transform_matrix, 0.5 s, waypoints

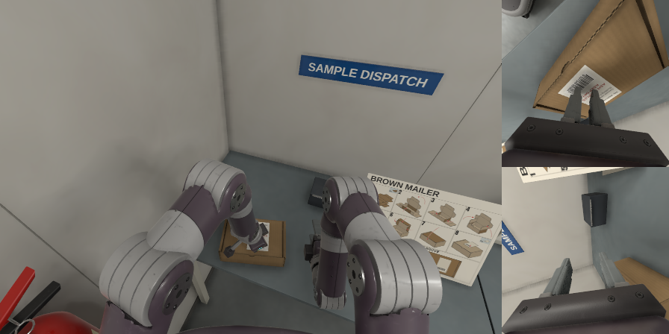R 455 -190 179, 96 -4 -28, -28 1 -96, 52. L 463 -6 98, 37 -18 -91, 84 48 25, 18. Base. Camera 25 2 877, 72 3 -70, 4 -100 0
right matrix: -0.044 -0.281 0.959 0.455 -0.999 0.013 -0.042 -0.190 -0.001 -0.960 -0.281 0.179; gripper: 0.052
left matrix: -0.393 0.840 0.373 0.463 0.858 0.481 -0.179 -0.006 -0.330 0.250 -0.910 0.098; gripper: 0.018
base: 0.000 0.000 0.000

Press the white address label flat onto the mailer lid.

right matrix: -0.044 -0.280 0.959 0.455 -0.999 0.013 -0.042 -0.190 0.000 -0.960 -0.280 0.180
left matrix: -0.376 0.798 0.470 0.476 0.871 0.478 -0.114 0.085 -0.316 0.367 -0.875 0.165; gripper: 0.050
